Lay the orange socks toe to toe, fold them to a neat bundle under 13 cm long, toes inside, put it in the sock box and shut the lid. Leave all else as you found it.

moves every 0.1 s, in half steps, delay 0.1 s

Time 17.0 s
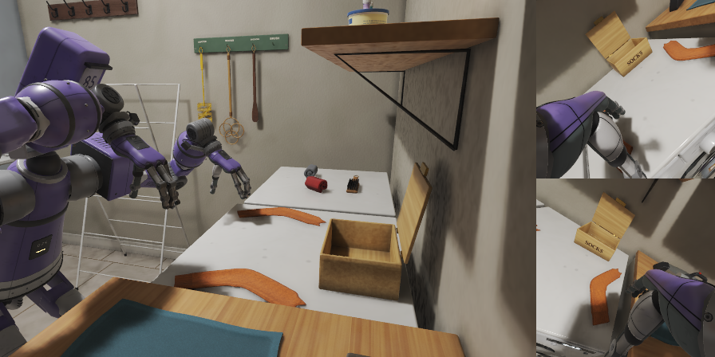C516 R436565428500600500590500457096t515488623i521606624m504606625r487607622e389525368 L466591514500600500410500543096t515512623i521394624m504394625r487393622e406591566

hold
B500501501
B501505503
B502510506
B503515508
B503521511
B504525514
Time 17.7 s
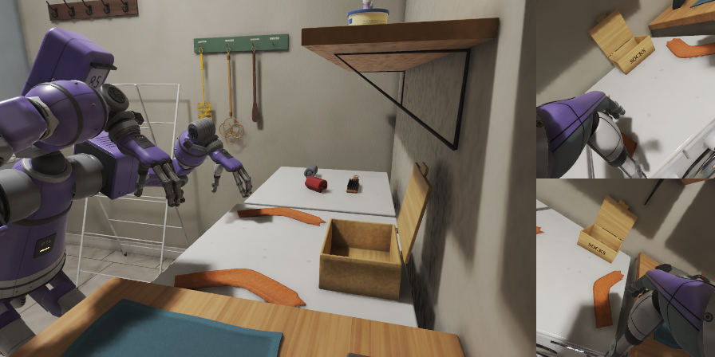C516 R439565432500600500591500458096t515488623i521606624m504606625r487607622e392525372 L467590518500600500409500542096t515512623i521394624m504394625r487393622e407591570

B504529517
B505532519
B505535520
B506536521
B506539522
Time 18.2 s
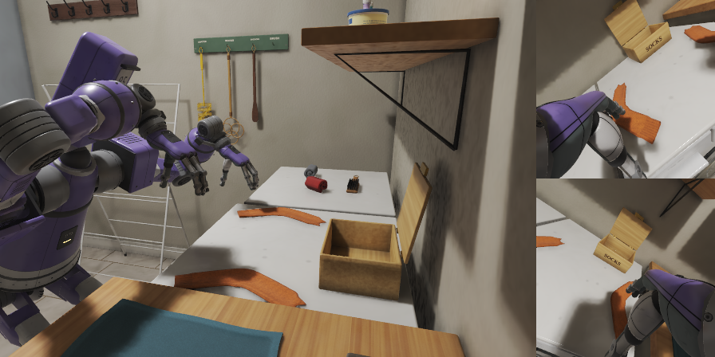C516 R449565451500600500593500463096t515488623i521606624m504606625r487607622e406525388 L472591539500600500407500537096t515512623i521394624m504394625r487393622e409591587

B506539523
B506539522
B506538522
B506538521
B506536521
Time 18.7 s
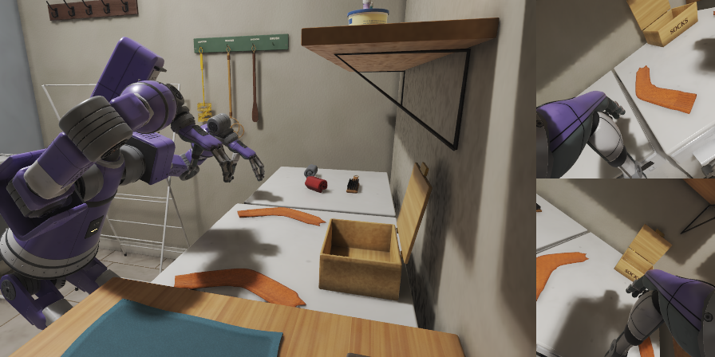C516 R461565479500600500596500472096t515488623i521606624m504606625r487607622e426525415 L477591568500600500404500528096t515512623i521394624m504394625r487393622e410591613

B505534519
B505530518
B504525515
B503521513
B503517509
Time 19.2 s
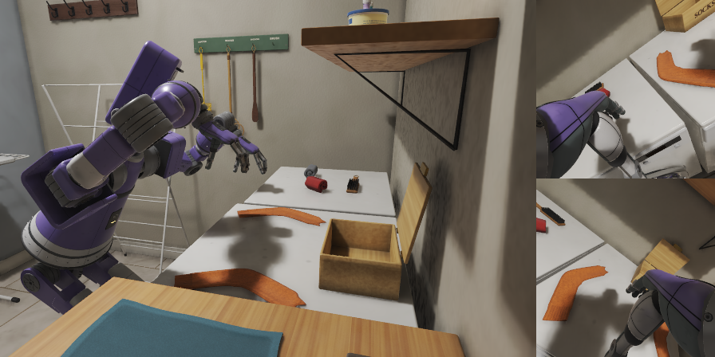C516 R469565499500600500597500477096t515488623i521606624m504606625r487607622e435525430 L479591589500600500403500523096t515512623i521394624m504394625r487393622e409591627

B502512507
B501507504
hold
hold
hold
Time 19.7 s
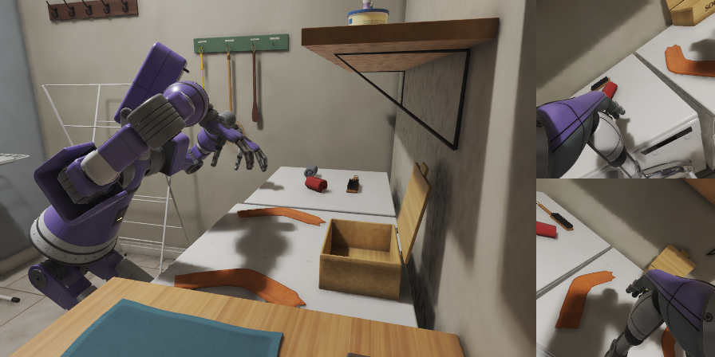C516 R471565507500600500598500480096t515488623i521606624m504606625r487607622e439525437 L479591597500600500402500521096t515512623i521394624m504394625r487393622e409591633

hold
hold
E499500
E484501
E455503
E423506
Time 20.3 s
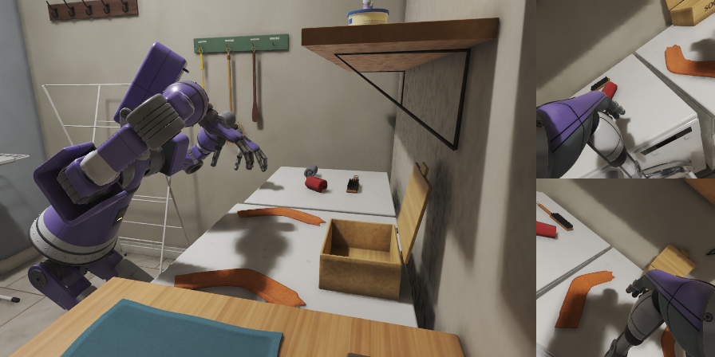C516 R471565506500600500598500480096t515488623i521606624m504606625r487607622e439525437 L479591596500600500402500521096t515512623i521394624m504394625r487393622e409591633

E401508
E400508
E421506
hold
hold
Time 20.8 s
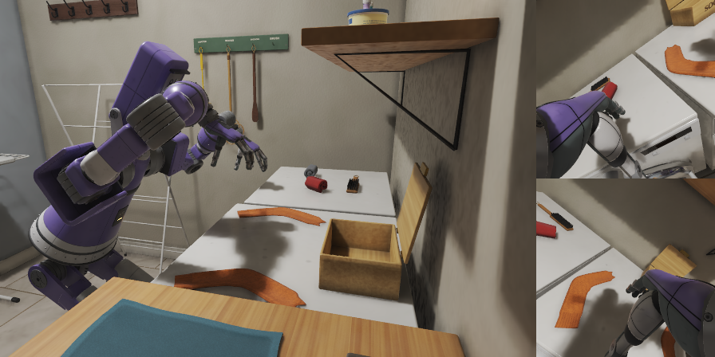C516 R471565506500600500598500480096t515488623i521606624m504606625r487607622e439525437 L479591596500600500402500521096t515512623i521394624m504394625r487393622e409591633

hold
hold
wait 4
L501500497
L502500495500502500500
L505498490498504501500e510500499
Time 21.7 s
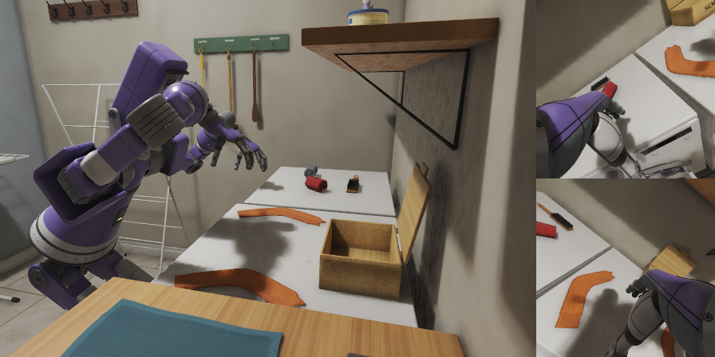C516 R471565507500600500598500480096t515488623i521606624m504606625r487607622e439525437 L479591596500600500402500521096t515512623i521394624m504394625r487393622e409591633

L507496485497504499500e514502497
L510496481497506499500e518502496
L511496477497508499500e518500498
L512494474497508499500e522498496
L513492470497508499500e525496498
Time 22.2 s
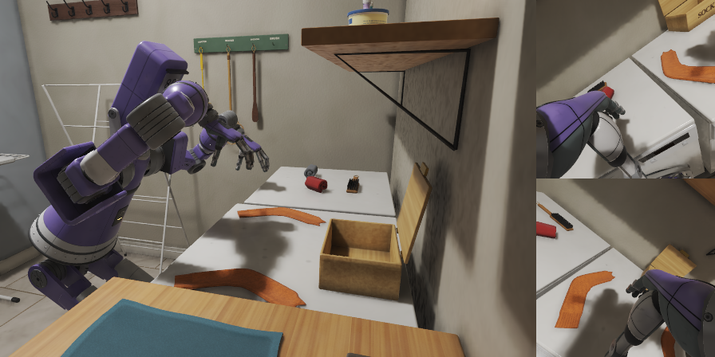C516 R471565507500600500598500480096t515488623i521606624m504606625r487607622e439525437 L481590592500600498403501525096t515512623i521394624m504394625r487393622e413590633

L514490467497510499500e527494497
L514490463497510499500e528494496
L514488463499510496500e531492493
L514486461499512498500e535490492
L512486462499512498500e533486492
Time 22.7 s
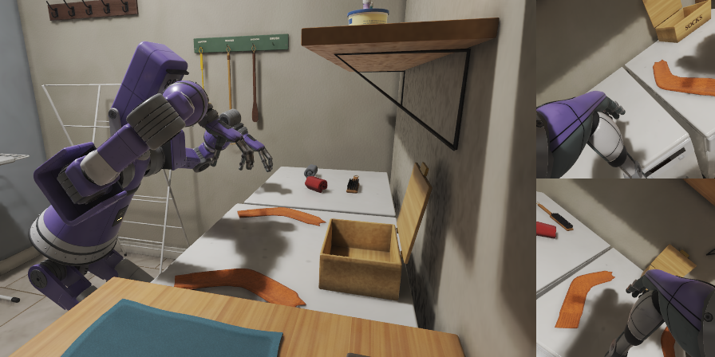C516 R471565507500600500598500480096t515488623i521606624m504606625r487607622e439525437 L485587584502600497406503533096t515512623i521394624m504394625r487393622e420588632

L512482462499512498500e533480492
L510484462501512497500e530478494
L511482464501510497500e530474494
L508482469504508499500e525474498
L507480472504508499500e524470496
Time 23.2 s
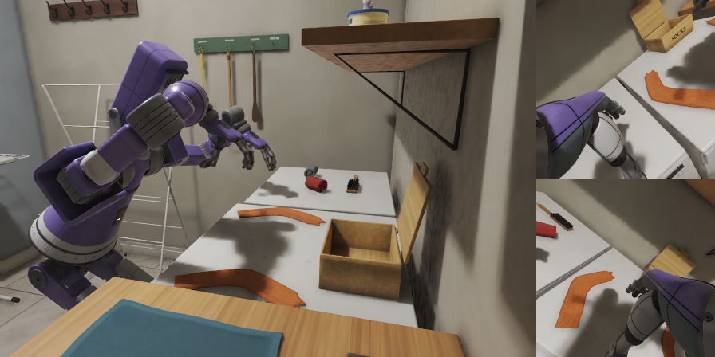C516 R471565507500600500598500480096t515488623i521606624m504606625r487607622e439525437 L488583574503600497410503543096t515512623i521394624m504394625r487393622e428583630

L506480475504506499500e520470497
L507482478504504499500e516470498
L505484483506504498500e509464501
L504482488e506462500
L502484493504500499500e503468501
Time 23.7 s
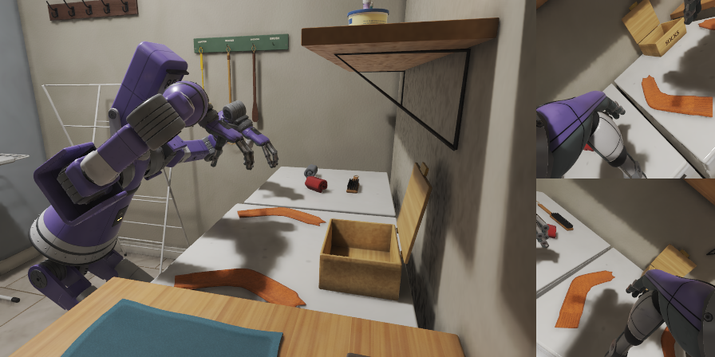C516 R471565507500600500598500480096t515488623i521606624m504606625r487607622e439525437 L490578568504600503412502548096t515512623i521394624m504394625r487393622e433573630

L503484497504498501500e499468504
L503486501504496501500e497464503
L502486506e493472505
Re499500498 L501488508502494499500e487474507
L500490511500494500500e487476507
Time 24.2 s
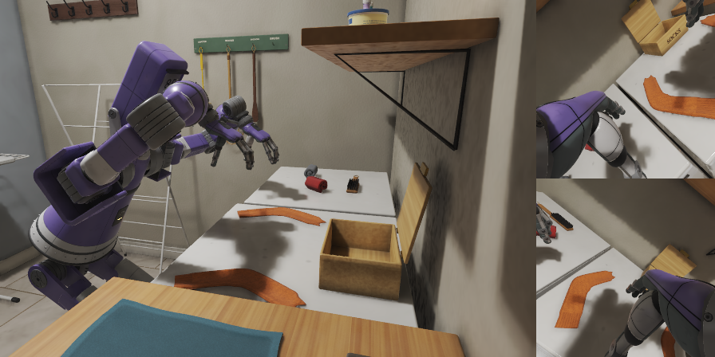C516 R471565506500600500598500480096t515488623i521606624m504606625r487607622e439525437 L490575568503600506411500546096t515512623i521394624m504394625r487393622e433566630

Re500500500 L500492513500494500500e483478506
L501494515501494502500e484484504
Re500502500 L501494515498492501500e485486505
L499494515498492501500e484488504
L498496513496492501500e484494504
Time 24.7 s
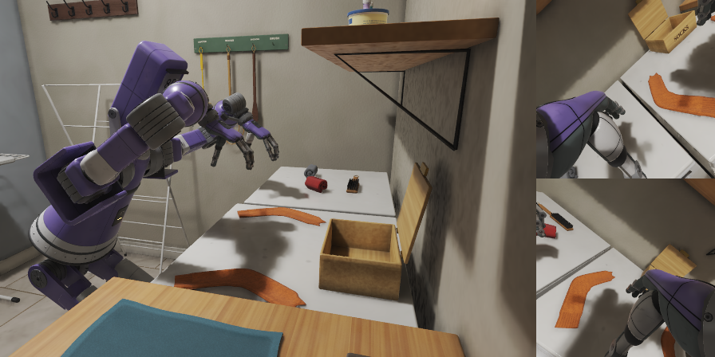C516 R471565506500600500598500480096t515488623i521606624m504606625r487607622e439525437 L490573571502600506409500541096t515512623i521394624m504394625r487393622e429561632

L498496513496494501500e486496503
L500498513496494501500e486498503
L500498511496494501500e486498503
L500500511496494501500e488498502
L499500509496496501500e492500503
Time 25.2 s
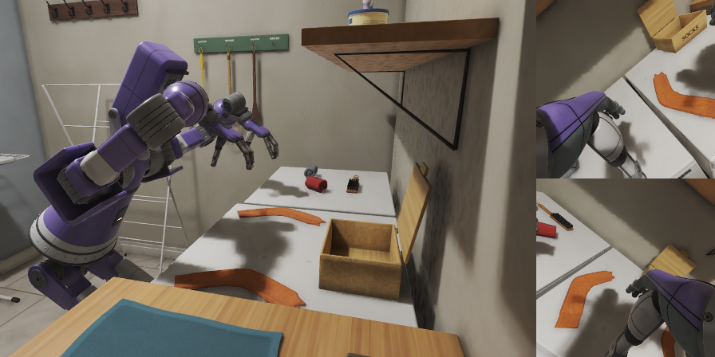C516 R471565507500600500598500480096t515488623i521606624m504606625r487607622e439525437 L490572574501600503406500535096t515512623i521394624m504394625r487393622e426560633

L498500507498496501500e492500501
L499500504498496501500e494500500
L499500504498498501500e494500500
Le496502501
L501500502498500501500
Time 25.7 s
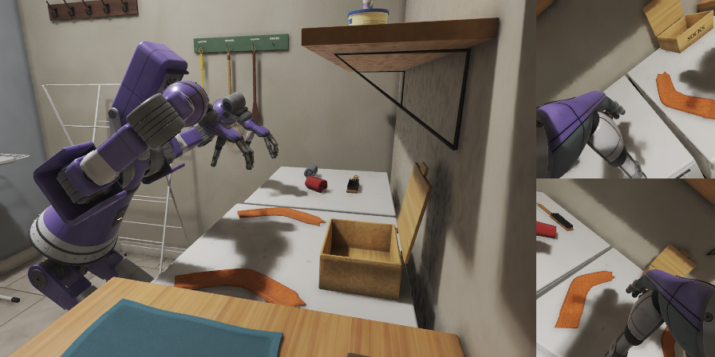C516 R471565506500600500598500480096t515488623i521606624m504606625r487607622e439525437 L490572576500600500405500532096t515512623i521394624m504394625r487393622e424560634

hold
hold
R503502490t500503501i500497501m500497500r500497500 L495502487500502500500t500497501i500503501m500503500r500503500
R507506478t500508501i500492501m500491500r500491500 L491504469500508500500t500492501i500508501m500509500r500509500
R512512464t500512501i500489501m500488500r500488500 L486506443500514500500t500488501i500511501m500512500r500512500
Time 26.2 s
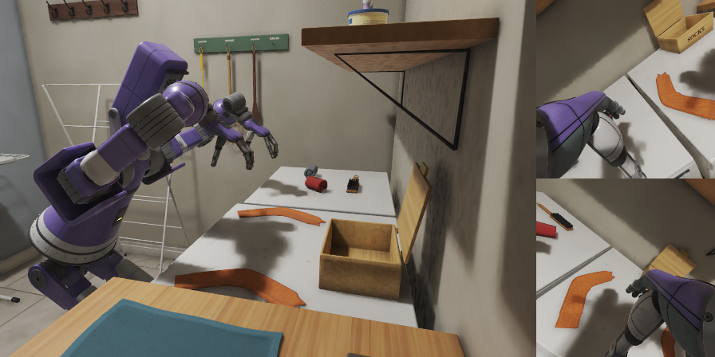C516 R471565506500600500598500480096t515488623i521605624m504606625r487606622e439525436 L490572575500600500405500532096t515511623i521395624m504394625r487394622e424560634

R517514452t500512500i500488500m500488500r500488500 L482508426500518500500t500488500i500512500m500512500r500512500
R521516441t500511500i500489500m500488500r500488500 L478512408500524500500t500489500i500511500m500512500r500512500
R525518434500498500500t500512500i500489500m500488500r500488500 L476514396500528500500t500488500i500511500m500512500r500512500
R526520429t500513500i500489500m500488500r500488500 L474514391500528500500t500487500i500511500m500512500r500512500
R526520429t500512500i500489500m500488500r500488500 L472512393500528500500t500488500i500511500m500512500r500512500
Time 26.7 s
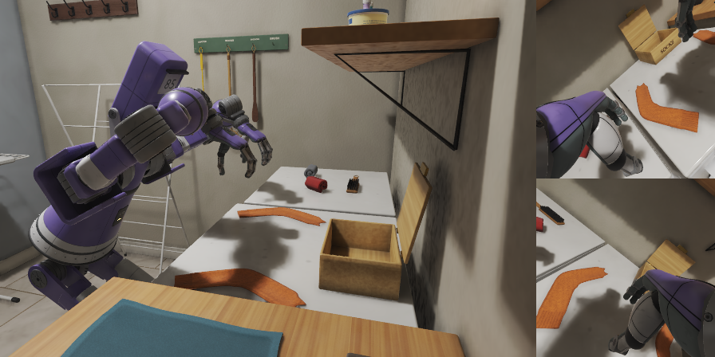C516 R476569492500600500598500480061t515509624i521584626m504585625r488584622e435533422 L484575553500600500414500551061t515491624i521416626m504416625r488415622e435555628

R526522429t500510500i500488500m500488500r500488500 L472514391500528500500t500490500i500512500m500512500r500512500
R526522429t500509500i500495500m500495500r500495500 L474514391498528501500t500491500i500507500m500505500r500505500
R526520429t500502500i500495500m500495500r500496500 L473514389498528501500t500498500i500506500m500505500r500505500
R525520427t500503500 L474514391498528501500t500497500m500503500r500503500e564472430
R526520429t500502499i500496499 L472514393500528500500t500498499i500503499m500501499
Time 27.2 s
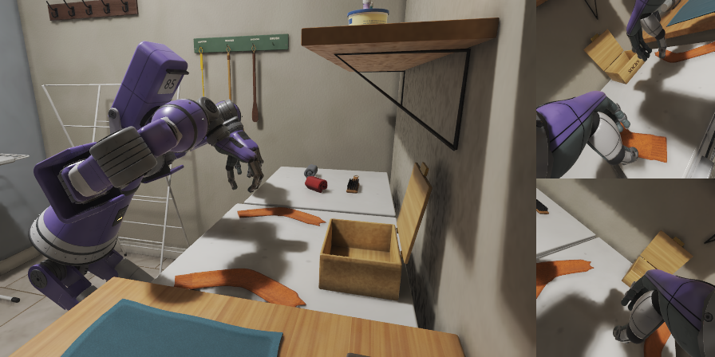C516 R482574475500600500598500481036t515522624i521573626m504573625r488573622e429540411 L478578528500600500427500568036t515478625i521428626m504428625r488427622e450550617

R526520429500498500500t501512497i500492498m500496499 L472512393500528500500t501485497i500508498m500504499
R526520431t500501500i501500500m500501500e464522466 L472514393498528501500t500499500i500501500m500501500
R526520429i500502501m500501500 L474514391498528501500t500492498i500505499m500503499
R524518430i500504501 L474514392497528499500t499506502i500496501m500499501e544490403
R524520432 L474514392499528498500t500504501e538490404
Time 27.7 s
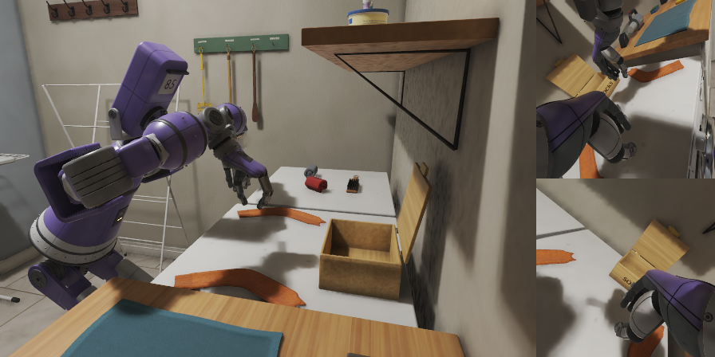C516 R489579457500600500598500482029t515526624i521569625m504570625r488571622e421547402 L471582500499600501446499584024t515472623i521434625m504432625r488430622e465546595

R524522432 L472514391499528498500e533496397
R525520434499498498500 L472516391500528500500t500502500e529506396
R522520437 L475516394498528501500e519506400
R522522437 L474520392498528501500
R524524432500500500500 L475520394497520499500
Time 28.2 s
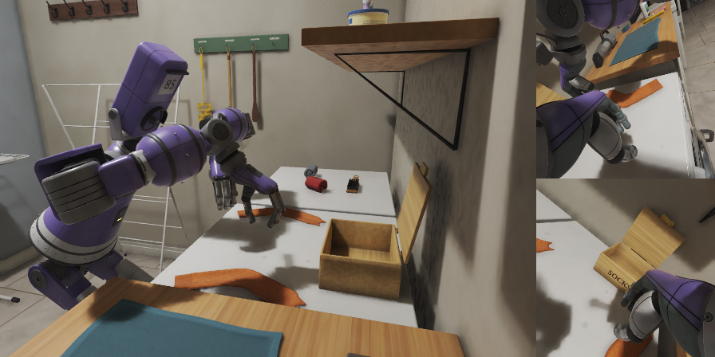C516 R496584440500600500598500482031t515524624i521570625m504570625r488571622e414552397 L464585472500600501469499595030t515476624i521431625m504431626r488430622e474545569

R527528427 L472524393499512498500
R526530425 L474526397e490504400
R525532427 L474528397498502501500e484510402
R526534429 L476530396e478514402
R524532432 L477532400e472518404
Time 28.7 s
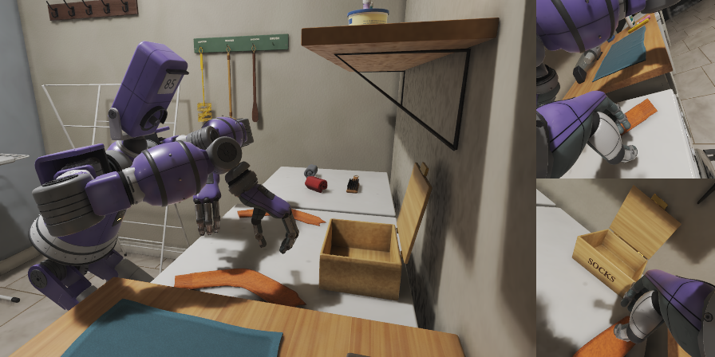C516 R503592420500600500598500483031t515524624i521570625m504570625r488571622e411558394 L457592443500600501480499598030t515476624i521431625m504431626r488430622e471548536

R521530441 L478530410e469518413
R519524451 L482524426e470516428
R513516466 L487518445e475510449
R509512478 L494512466
R505504490 L498504482
